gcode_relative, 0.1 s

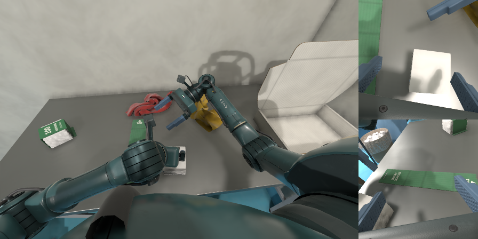R 503 -100 916, -13 90 -42, 99 14 0, 110. L 358 -61 905, 53 -25 -81, -42 -91 1, 110. Base. Camera 106 -26 1315, 65 -23 -72, -33 -94 0

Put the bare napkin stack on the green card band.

T2 G91 G1 X-1.7 Y-9.9 Z-0.8 A0.5 B0.2 C1.2 S110.0
